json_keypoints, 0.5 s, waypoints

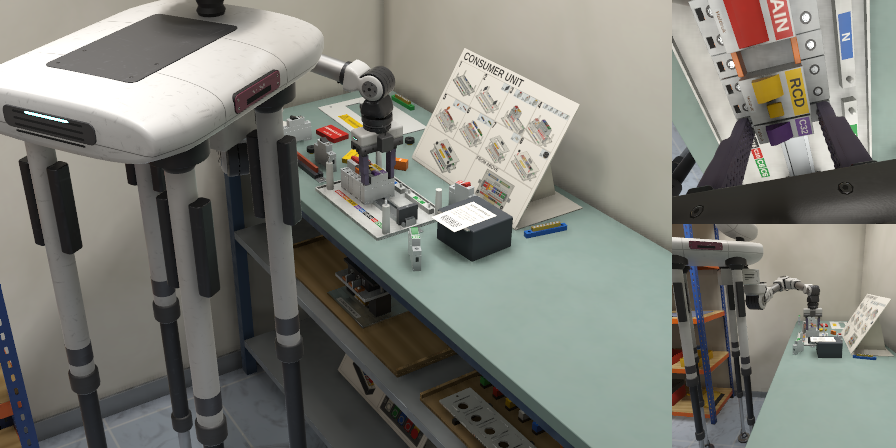R 549 -144 71, 0 0 -100, 86 -52 0, 57. Base. Camera -1208 -1036 1077, 75 43 -50, 48 -87 -3
{"arm": {"points": [548.2, -143.9, 190.7, 515.6, -124.1, 70.5, 581.6, -164.1, 70.8]}, "base": [0.0, 0.0, 0.000]}

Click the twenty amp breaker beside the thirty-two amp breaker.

{"arm": {"points": [567.2, -109.9, 229.0, 537.3, -82.6, 108.9, 597.6, -136.9, 109.0]}, "base": [-0.1, -0.1, 0.000]}
